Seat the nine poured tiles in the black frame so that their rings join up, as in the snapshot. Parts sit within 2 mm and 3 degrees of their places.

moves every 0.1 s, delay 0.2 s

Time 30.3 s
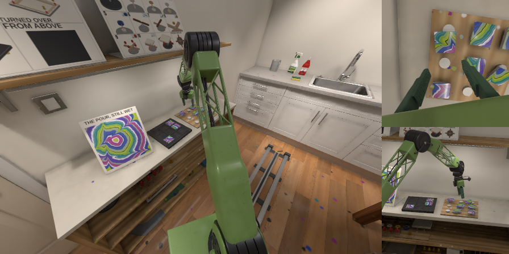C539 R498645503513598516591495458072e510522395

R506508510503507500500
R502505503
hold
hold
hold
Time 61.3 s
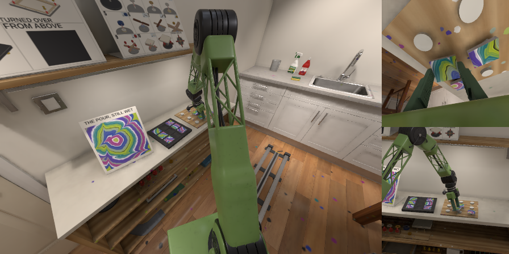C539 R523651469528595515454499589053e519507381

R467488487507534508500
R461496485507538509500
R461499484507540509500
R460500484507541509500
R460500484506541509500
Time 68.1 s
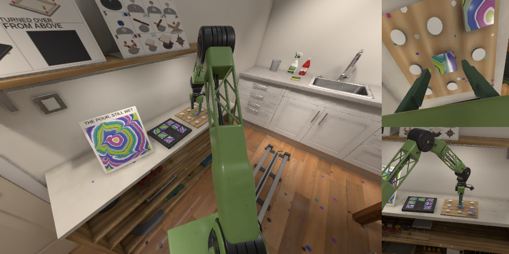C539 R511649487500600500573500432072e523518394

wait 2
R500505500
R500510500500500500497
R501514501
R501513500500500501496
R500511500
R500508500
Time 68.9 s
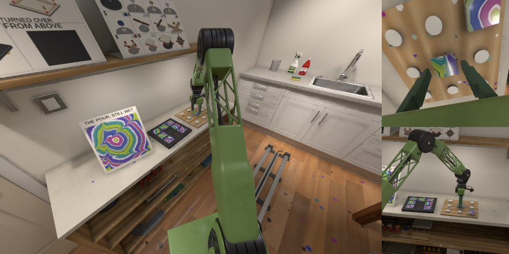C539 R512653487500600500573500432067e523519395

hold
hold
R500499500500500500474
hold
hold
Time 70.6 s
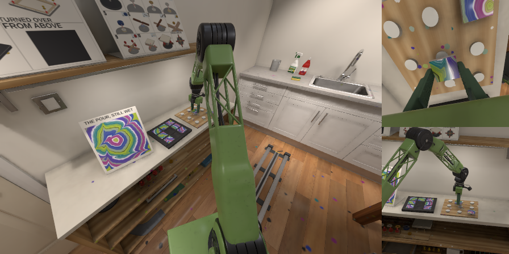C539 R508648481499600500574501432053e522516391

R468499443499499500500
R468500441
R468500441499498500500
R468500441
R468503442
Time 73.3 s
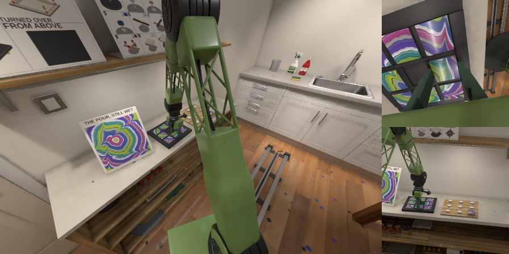C539 R474657418500600500577501436053e499496361

hold
R500500500500500500510
R500500500500500500505
hold
hold
hold
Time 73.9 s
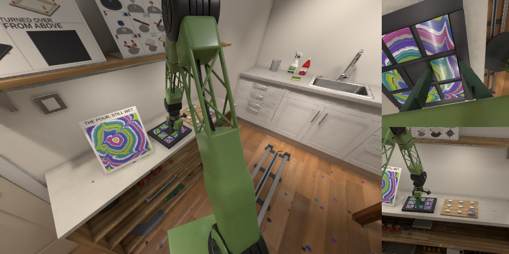C539 R474656418500600500577501436059e499496360

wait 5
R500494500
R502486502500499500500
R507479507500495500500
R514479515500491500514
R525483526500484500500
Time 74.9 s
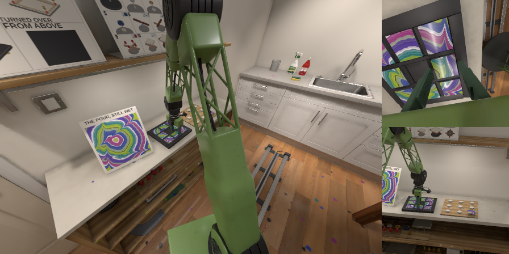C539 R474653419500600500578500437058e500495359

R535488535500478500500
R540495542500475500500
R542498543500474500500
R542500543500473499500
R542501543501473499500
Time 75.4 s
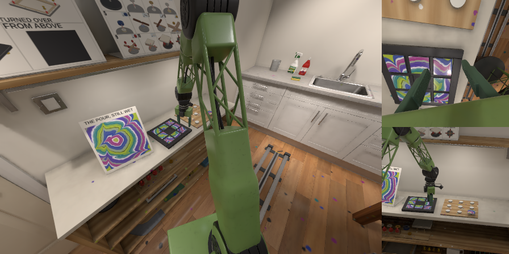C539 R493646438499600500596501473072e513495364

R542501544501473500500
R543501544500473500500
R543500544500473499500
R542500543501473499500
R542501543501473500500
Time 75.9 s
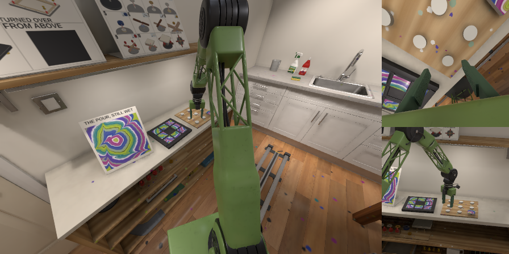C539 R516646461500600499597500523072e526503378

R542502543501473500500
R540503542500474500500
R537504538500476499500
R527506528501483499500
R516504517501489500500
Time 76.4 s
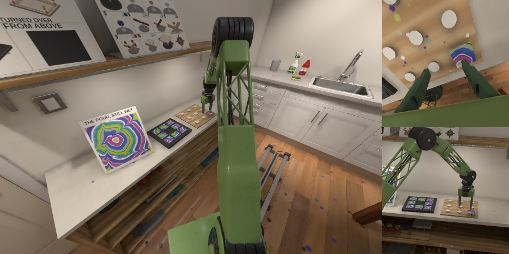C539 R537647483500600499575501566072e538514391

R507503507
R503503503
hold
hold
hold
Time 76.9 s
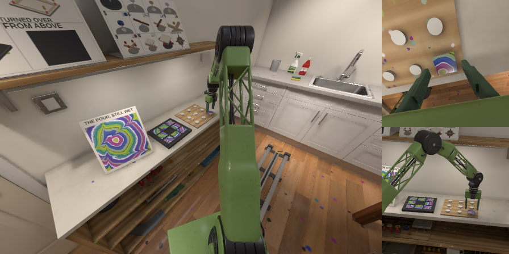C539 R542649488500600500568500573072e540517395

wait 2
R500504500
R500509499500500500497
R500513499
R500513500500500499494
R500511501
R500508500
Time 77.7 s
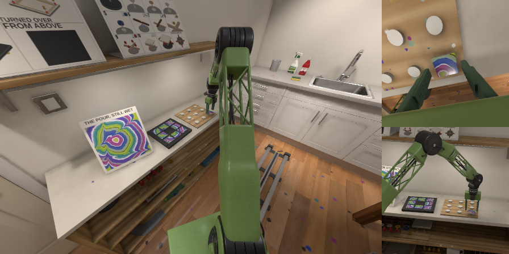C539 R542652488500600500568500573069e540519396

hold
hold
R500500500500500500474
hold
hold
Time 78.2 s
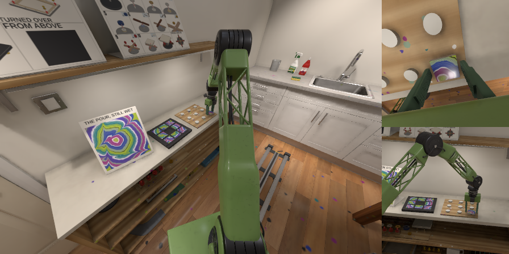C539 R542655488501600500568500573063e540520397

hold
hold
hold
R500493500
R498487499
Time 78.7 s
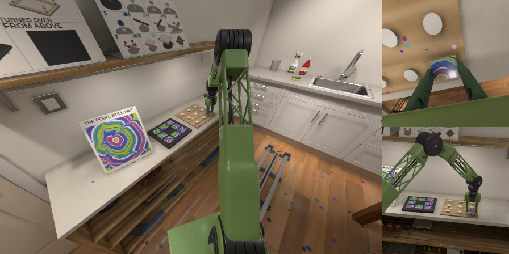C539 R542655488501600500568500573053e540520397

R492482494501504500500
R483482488500509500500
R470484478500516500500
R459490470500522501500
R452495465500525501500
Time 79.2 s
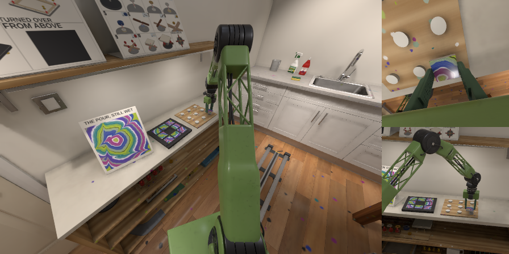C539 R538649485501600500573499569053e538516393

R450498463500526500500
R449500463499527500500
R450500463499527501500
R451499463500527501500
R450499462500527500500
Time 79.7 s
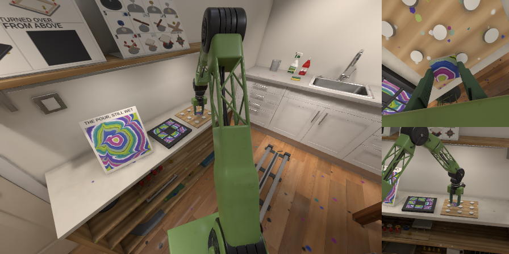C539 R514646467501600501596499529053e524506381

R450500463499527500500
R450500463499527501500
R450501463500527501500
R450502463500527501500
R452506465499526501500
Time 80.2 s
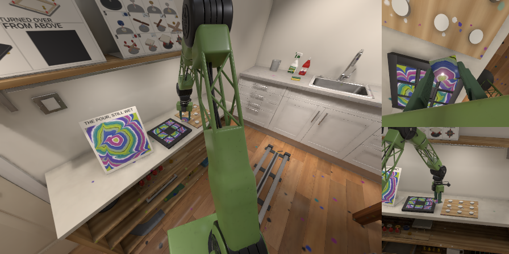C539 R484646445500600500597500474053e506499368

R456510468500524500500
R467512476500518500500
R480511485500511501500
R492509493
R497505498
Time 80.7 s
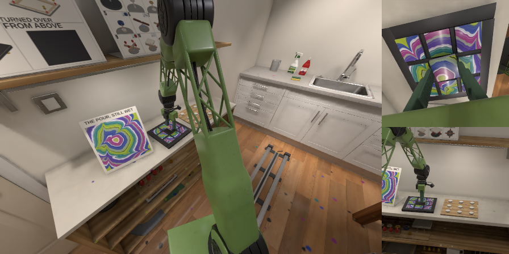C539 R462650429500600501578500438053e494498362

hold
hold
R500500500
hold
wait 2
R500501501
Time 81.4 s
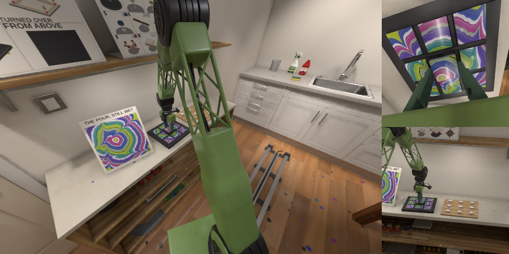C539 R461652428500600500577501436053e493499363

R500504501499501500500
R501505501
R501506501
R500505500500500499500
R499506500
R500505500
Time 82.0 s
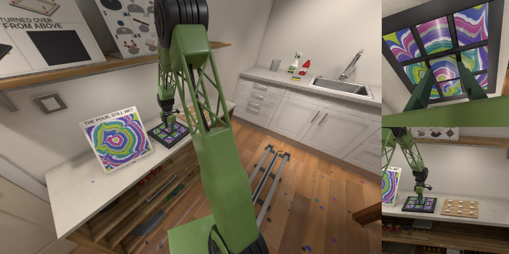C539 R461655428500600500577500436053e492501365

R501504500
R500503500
hold
hold
hold
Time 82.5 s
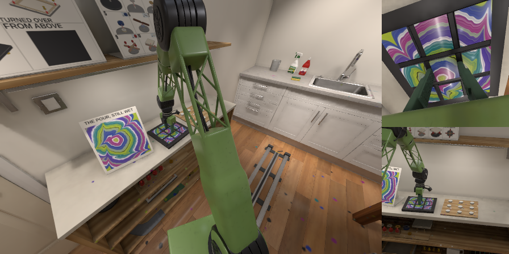C539 R461657428500600499577499436053e492502366

R500501500500500500510
R500501500500500500505
hold
hold
hold
